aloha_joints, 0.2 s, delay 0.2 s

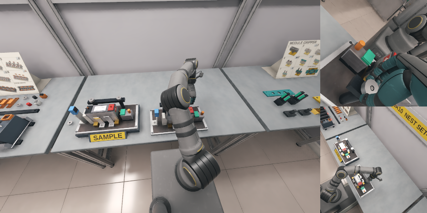R joints 153 -51 120 75 25 110 149, 433 -81 115, 1 0 -100, -100 4 -1, 21, tips 11 20 105, 18 53 105, 3 54 106. Torso joints 518. Base. Head -6 53. Camera 13 151 633, 60 -6 -80, -10 -100 0
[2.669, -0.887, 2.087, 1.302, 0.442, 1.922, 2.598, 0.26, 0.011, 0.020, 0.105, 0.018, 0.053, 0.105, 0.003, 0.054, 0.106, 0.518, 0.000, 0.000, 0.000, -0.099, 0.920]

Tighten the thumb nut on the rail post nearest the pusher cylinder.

[2.722, -0.911, 2.075, 1.270, 0.555, 1.988, 2.737, 0.08, 0.015, 0.037, 0.100, 0.017, 0.044, 0.102, 0.004, 0.046, 0.103, 0.518, 0.000, 0.000, 0.000, -0.098, 0.920]
